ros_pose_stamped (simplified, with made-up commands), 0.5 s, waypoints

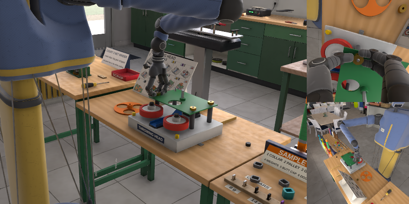R 520 -137 915, 0 0 -100, 96 28 0, 14, tips 0 -21 158, 15 10 158, -15 20 160. Base. Camera -516 -1518 1548, 55 75 -36, 81 -58 3
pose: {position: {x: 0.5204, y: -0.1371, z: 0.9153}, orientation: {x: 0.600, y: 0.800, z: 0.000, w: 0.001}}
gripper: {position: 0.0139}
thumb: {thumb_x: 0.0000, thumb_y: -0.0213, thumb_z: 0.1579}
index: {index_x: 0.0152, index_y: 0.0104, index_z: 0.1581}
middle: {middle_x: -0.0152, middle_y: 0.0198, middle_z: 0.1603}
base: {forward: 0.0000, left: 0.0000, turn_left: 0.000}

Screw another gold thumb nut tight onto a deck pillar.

pose: {position: {x: 0.5213, y: -0.1369, z: 0.9162}, orientation: {x: 0.604, y: 0.797, z: 0.000, w: -0.001}}
gripper: {position: 0.0130}
thumb: {thumb_x: 0.0000, thumb_y: -0.0223, thumb_z: 0.1581}
index: {index_x: 0.0152, index_y: 0.0115, index_z: 0.1583}
middle: {middle_x: -0.0152, middle_y: 0.0208, middle_z: 0.1605}
base: {forward: 0.0000, left: -0.0001, turn_left: 0.000}
